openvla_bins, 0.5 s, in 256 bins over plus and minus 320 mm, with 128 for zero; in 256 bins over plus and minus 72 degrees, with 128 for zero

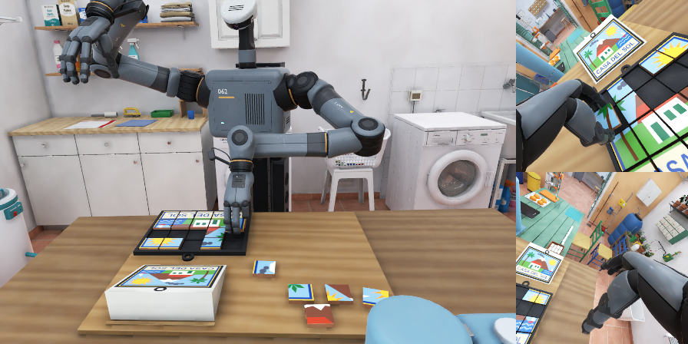R -380 -230 808, 3 94 34, -30 33 -90, 96, tips 17 -13 122, 29 106 123, 6 107 125, -18 107 121. L -62 135 920, 3 89 46, 8 -46 88, 46, tips 17 -15 124, 26 -78 125, 6 -78 124, -14 -43 56. Base. Camera 497, -3 -94 -34

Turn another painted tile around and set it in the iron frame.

128 128 128 128 128 128 255 128 128 128 128 128 128 128 128 128 128 128 128 127 130 128 128 125 127 82 128 128 128 128 128 128 128 128 128 128 128 128 128 128 128
